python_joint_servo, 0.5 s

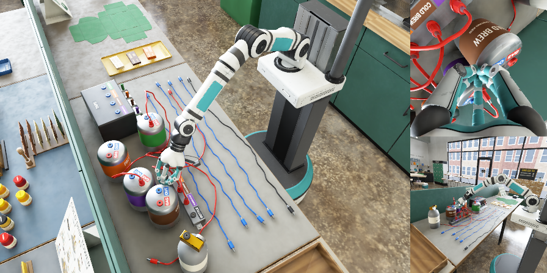R joints -15 56 71 29 17 -13, 835 238 165, 54 29 -79, 83 -4 56, 7, tips 0 -14 148, 8 -5 145, 4 8 145, -8 10 147, -11 -4 147. Torso joints 748. Base. Camera 1007 911 1285, -30 -56 -78, -88 47 0
arm.servo_j([-0.254, 0.979, 1.248, 0.500, 0.298, -0.230])
arm.gripper.move(0.007)
arm.move_thumb(0.000, -0.014, 0.148)
arm.move_index(0.008, -0.005, 0.145)
arm.move_middle(0.004, 0.008, 0.145)
arm.move_ring(-0.008, 0.010, 0.147)
arm.move_little(-0.011, -0.004, 0.147)
torso.move(0.748)
base.move(0.000, 0.000, 0.000)

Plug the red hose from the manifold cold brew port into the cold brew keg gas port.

arm.servo_j([-0.275, 1.062, 1.096, 0.378, 0.352, -0.088])
arm.move_thumb(0.000, -0.012, 0.146)
arm.move_index(0.012, -0.003, 0.147)
arm.move_middle(0.008, 0.010, 0.148)
arm.move_ring(-0.006, 0.009, 0.146)
arm.move_little(-0.010, -0.004, 0.147)
